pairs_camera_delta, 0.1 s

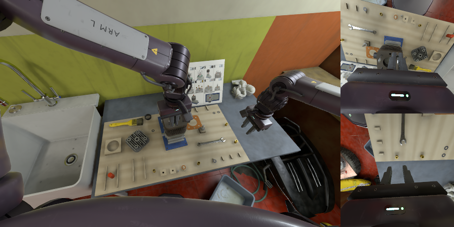R 381 77 639, 0 62 79, -26 -76 59, 30. L 15 35 517, 1 61 79, -95 24 -18, 7. Base. Head 3 52. Camera 1495, 0 -61 -79

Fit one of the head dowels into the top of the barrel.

R: position x=+0 y=+0 z=+1 | L: position x=+11 y=-28 z=+10 rotation rx=-0.1 ry=-1.3 rz=-1.5 grip=-6 | base forward=+0 left=+0 turn_left=+0.0 | head pan=-0.1 tilt=+0.0
